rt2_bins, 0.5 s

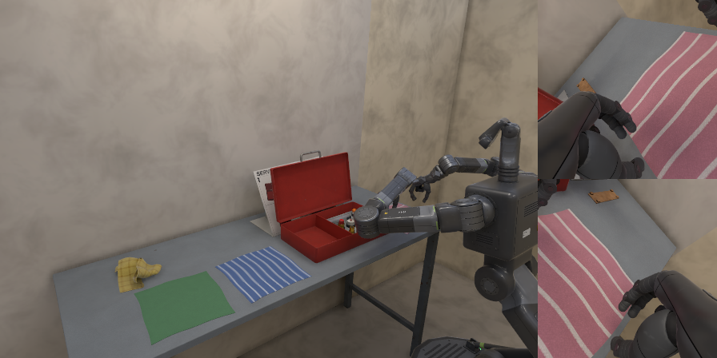R 464 -129 71, 0 -1 -100, 96 29 -1, 32, tips 14 24 125, 24 70 125, 6 71 125, -10 40 66, -21 39 59. L 463 93 68, -1 0 -100, -96 27 1, 32, tips 15 -23 124, 24 -70 125, 6 -71 125, -10 -41 66, -22 -39 60. Base. Camera -538 1387 782, 79 -50 -34, -54 -84 -1

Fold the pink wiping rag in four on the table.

0 131 132 93 128 129 123 171 128 128 128 128 128 128 128 128 128 128 128 128 128 128 128 131 125 94 127 127 132 170 128 128 128 128 128 128 128 128 128 128 128 128 128 128 128 128 128 128
